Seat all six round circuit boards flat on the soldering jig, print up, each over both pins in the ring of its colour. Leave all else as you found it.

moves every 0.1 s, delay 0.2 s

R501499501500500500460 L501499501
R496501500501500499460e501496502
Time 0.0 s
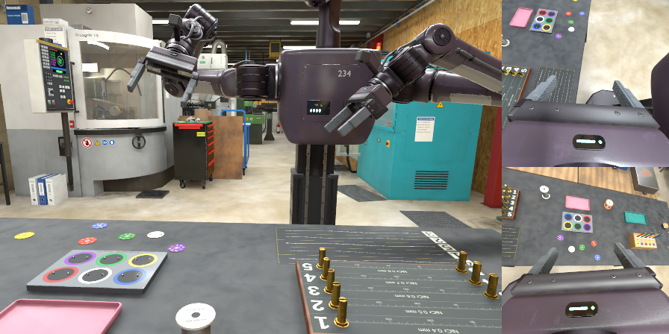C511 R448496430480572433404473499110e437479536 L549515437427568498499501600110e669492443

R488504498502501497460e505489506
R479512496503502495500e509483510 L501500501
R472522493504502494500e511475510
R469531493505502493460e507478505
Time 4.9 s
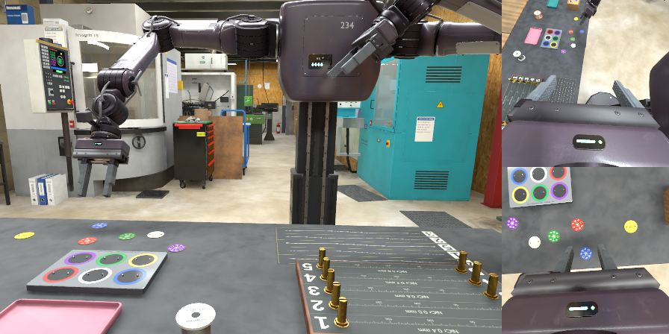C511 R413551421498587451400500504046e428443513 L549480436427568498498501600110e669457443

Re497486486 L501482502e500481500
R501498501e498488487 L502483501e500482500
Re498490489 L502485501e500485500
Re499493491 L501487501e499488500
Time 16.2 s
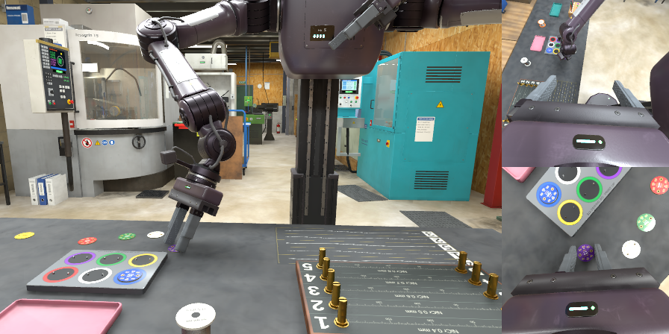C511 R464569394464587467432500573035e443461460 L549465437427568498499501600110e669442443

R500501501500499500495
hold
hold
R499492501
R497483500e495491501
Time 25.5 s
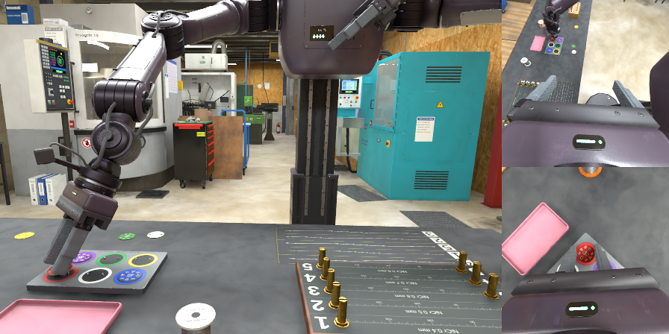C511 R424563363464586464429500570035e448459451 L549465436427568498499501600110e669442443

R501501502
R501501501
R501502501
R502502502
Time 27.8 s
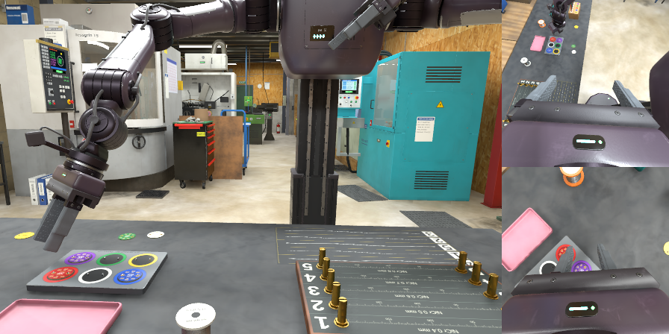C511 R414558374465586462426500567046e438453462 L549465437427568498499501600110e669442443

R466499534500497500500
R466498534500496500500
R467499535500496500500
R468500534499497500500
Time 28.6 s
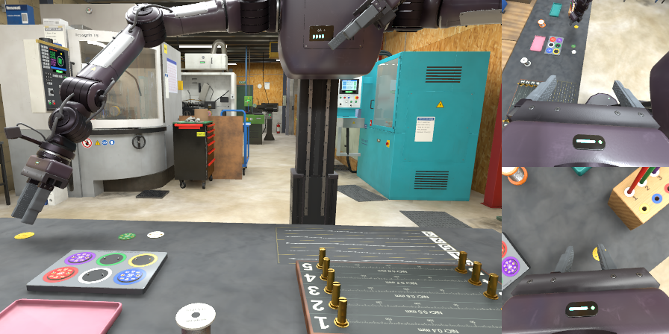C511 R383559403469586459420500560046e429447482 L549465437427568498499501600110e669442443

R499505503
R501503501
hold
R501499502
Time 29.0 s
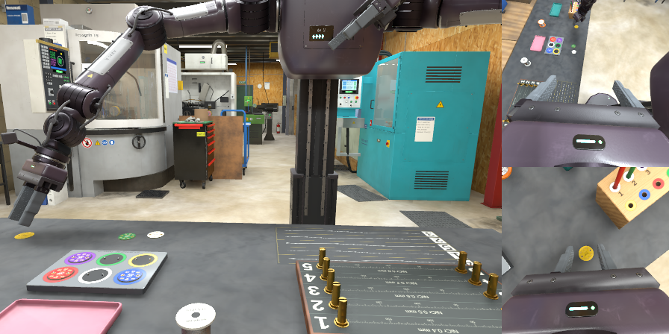C511 R379562407470586459419500559046e430449481 L549465436427568498499501600110e670442443

hold
hold
R502504501
R502510501500499500500
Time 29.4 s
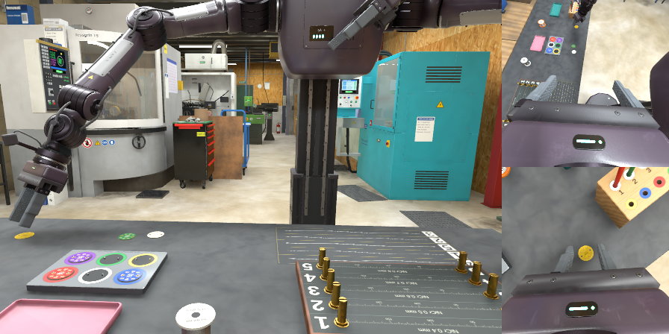C511 R379562407470586459419500559046e430449481 L549465437427568498499501600110e669442443

R501512501
R501510500
R501507501
R501504502
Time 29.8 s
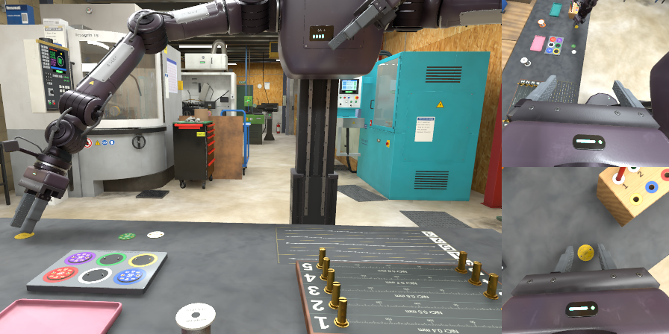C511 R379566407470586458419500558046e431451479 L549465436427568498499501600110e669442443

R501501501
hold
hold
R502500501500500500484
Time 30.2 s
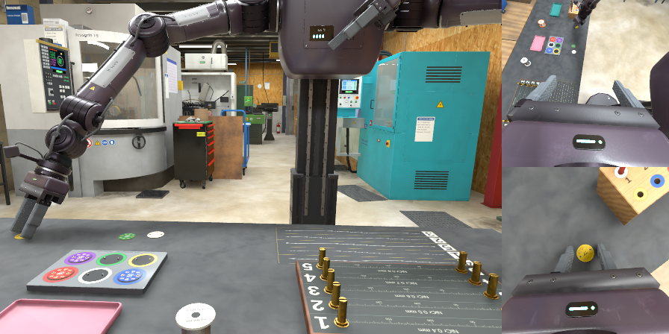C511 R379569407470586458419500559046e432454478 L549465437427568498499501600110e669442443

hold
hold
hold
hold
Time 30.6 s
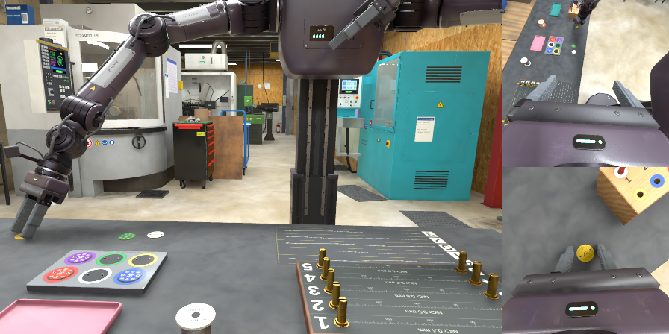C511 R379569407470586458419500559046e432453478 L549465436427568498499501600110e669442443

R501500500
hold
hold
hold
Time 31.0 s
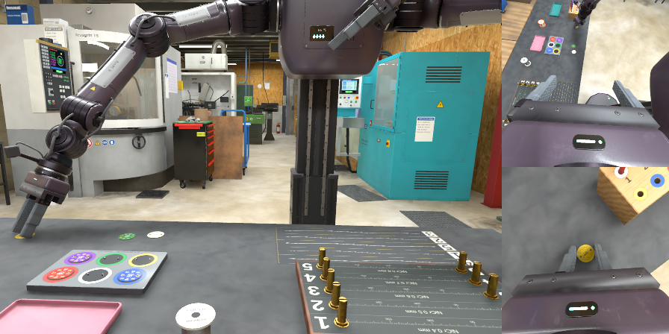C511 R379569407470586458419500559035e432453478 L549465437427568498499501600110e669442443

R502491501
R505482499
R517475494
R532475489500499500500
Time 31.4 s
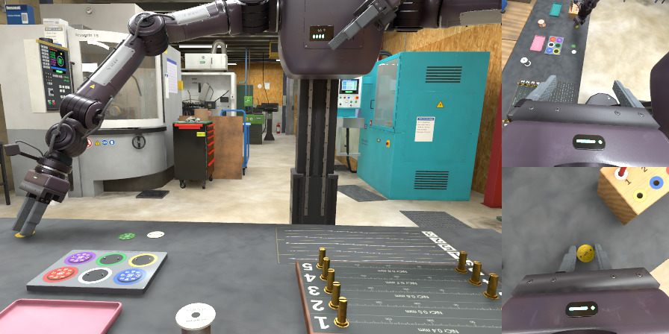C511 R380565407470586458419500559035e430450480 L549465436427568498499501600110e669442443

R542482484
R547491481500499500500e501494494
R550497480500499500500
R549499479500499500500
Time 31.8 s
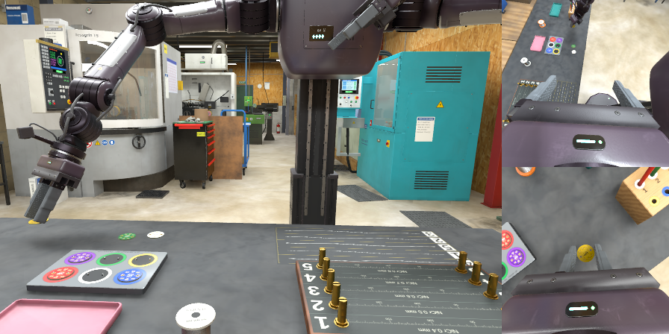C511 R396558400470586458418500558035e429445483 L549465437427568498499501600110e670442443

R549500480500499500500
R550499481500499500500
R550498481500499500500
R550498480500499500500
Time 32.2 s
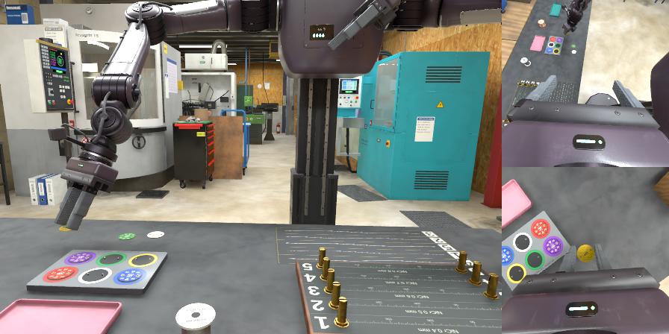C511 R415558392471586458417500556035e430446479 L549465436427568498499501600110e669442443

R550499480500498500500
R549499480e513509473
R547501482
R543504484500499500500
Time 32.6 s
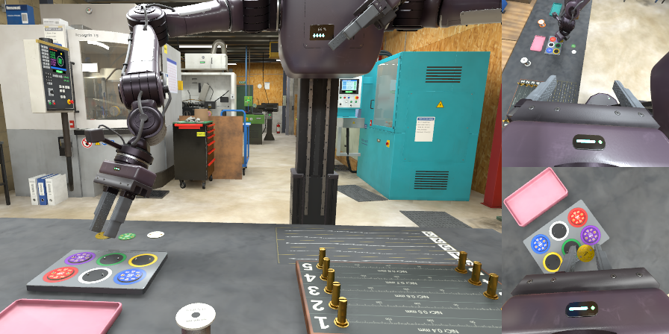C511 R439558381472586457416500555035e435451468 L549465437427568498498501600110e669442443

R530508489
R518510494
R508509499
R502506501
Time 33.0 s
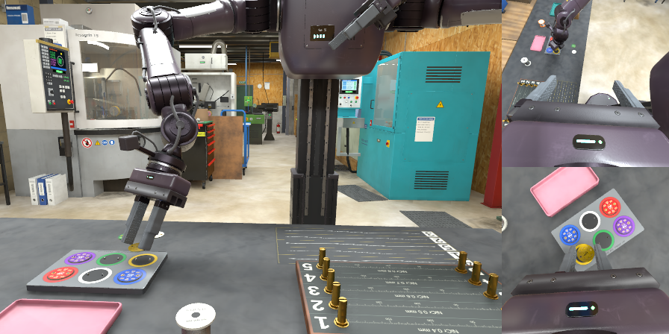C511 R452561376472586457416500554035e439454461 L549465436427568498498501600110e669442443

R500503501
hold
hold
hold
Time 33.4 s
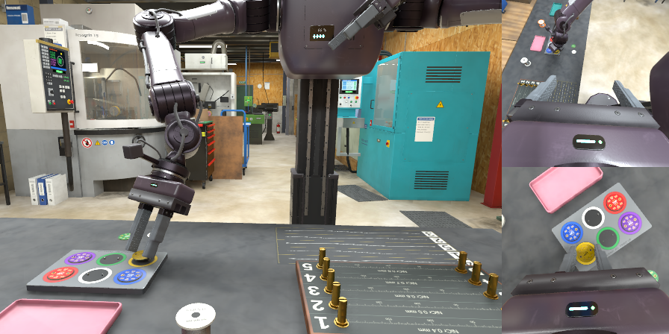C511 R453563375472586457416500554035e441456459 L549465437427568498499501600110e669442443

hold
R500501501500499500500
R500502501
R501502502
R501502501
R501502501
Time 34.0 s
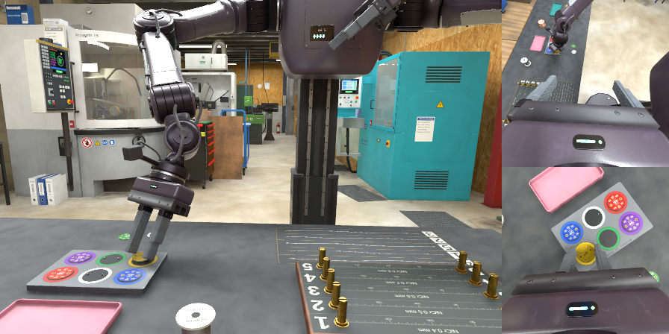C511 R453564375473586457415500553035e441457459 L549465436427568498499501600110e669442443

R501502501
R501501501
R501500501
hold
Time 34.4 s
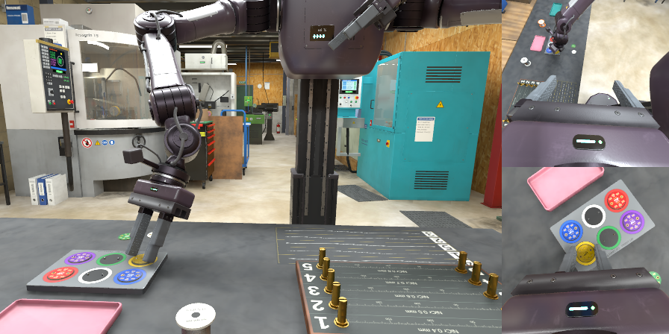C511 R453565376473586457415500553035e442457459 L549465436427568498499501600110e669442443

hold
R501500501500500500511
hold
hold
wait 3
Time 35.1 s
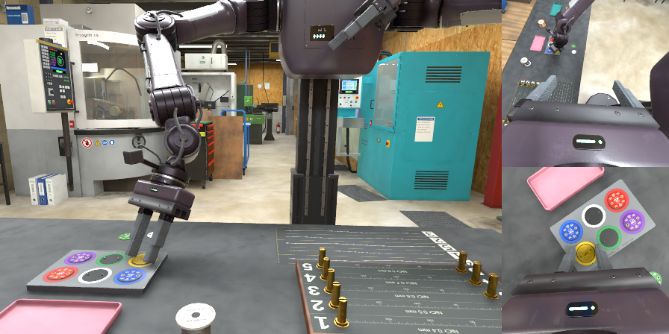C511 R454565375473586456415500553046e442457458 L549465437427568498499501600110e669442443

R499495502
R498487503
R493481511
R484482527500501500500
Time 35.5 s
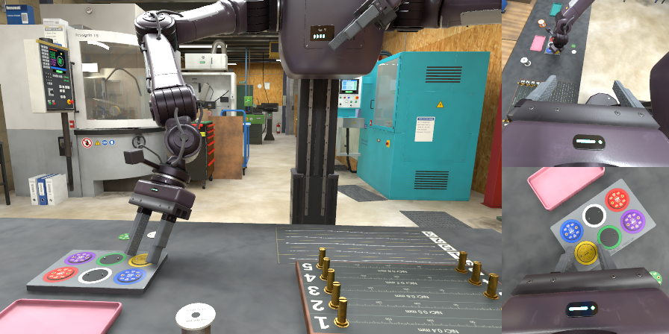C511 R454565376473586457415500553046e442457459 L549465436427568498498501600110e669442443

R476487540501501500500
R473494545501501499500
R474499545501502499500
R475502542
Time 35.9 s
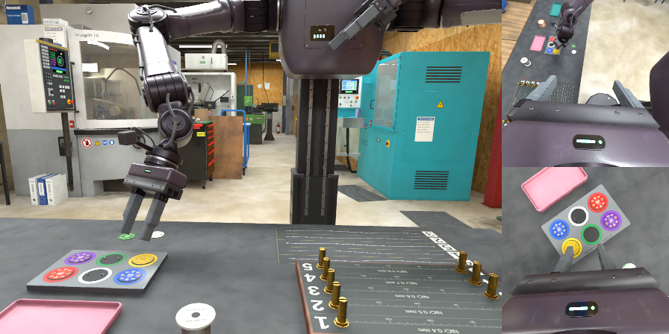C511 R445558388472586458416500554046e432449473 L549465437427568498499501600110e669442443

R479504534501501500500
R486507524
R493508514501500499500
R498507506
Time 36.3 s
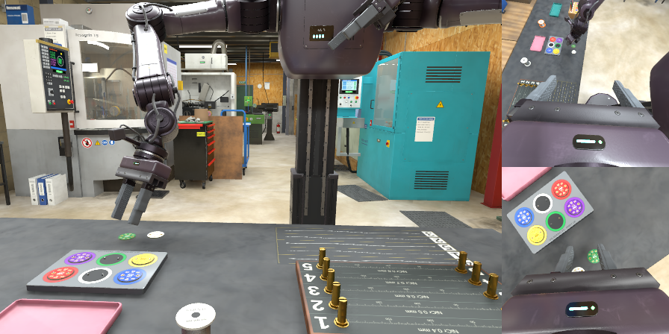C511 R436559404472587459417500556046e429445483 L549465437427568498499501600110e669442443

R500504501
hold
hold
hold
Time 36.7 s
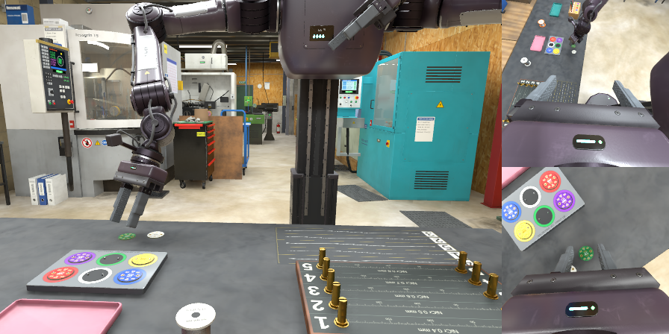C511 R434562407473588460417500556046e429446484 L549465436427568498498501600110e669442443

R502505502
R502511502
R502512501
R501510500
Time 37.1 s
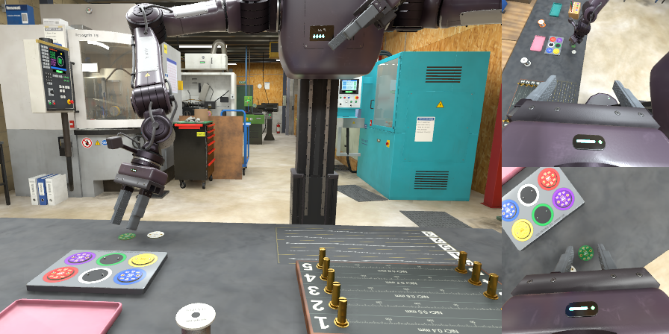C511 R434564407473588460417500556046e429446483 L549465437427568498499501600110e669442443

R501508501e503503491
R500504502
R501501501
hold
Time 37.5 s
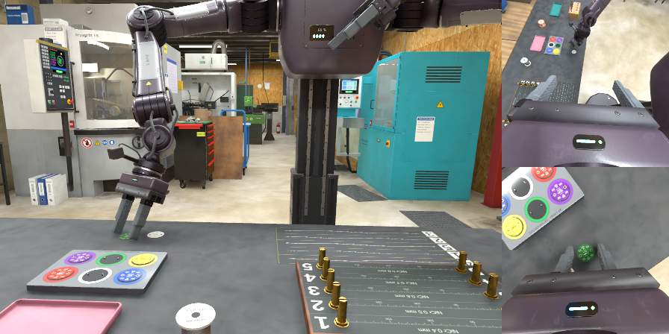C511 R434569407473588460417500556046e430448480 L549465437427568498499501600110e669442443

hold
R501501501500500500484
hold
hold
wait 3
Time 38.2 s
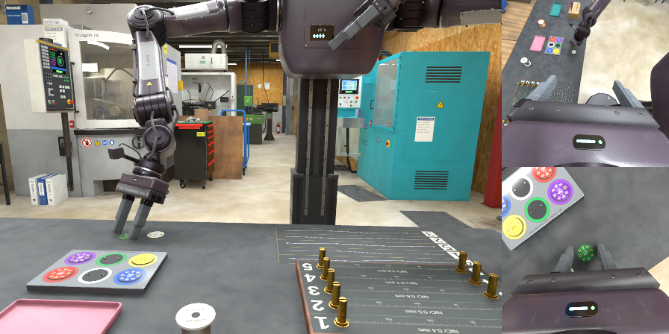C511 R434569407473587460417500556044e430448480 L549465437427568498499501600110e669442443

hold
hold
hold
hold
